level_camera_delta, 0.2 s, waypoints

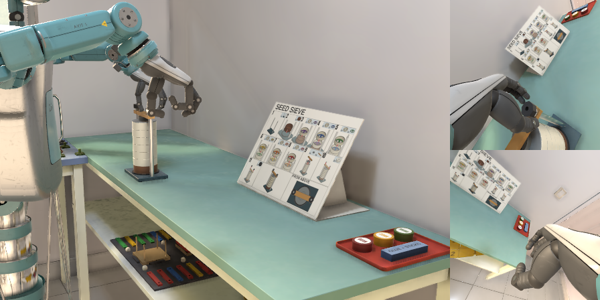R -108 174 1098, 0 100 0, 97 0 25, 21, tips 16 21 106, 17 72 107, 6 44 74. L -261 251 1842, -1 100 0, -99 -1 -13, 44, tips 15 -17 124, 23 -76 125, 6 -76 125. Base. Camera 1273, 0 21 98, 100 0 0

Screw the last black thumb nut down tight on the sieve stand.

R500500500500500500499t500499501i499500500m500500500 L502499501500448500501t500500500i501499500m500499500 B500500500
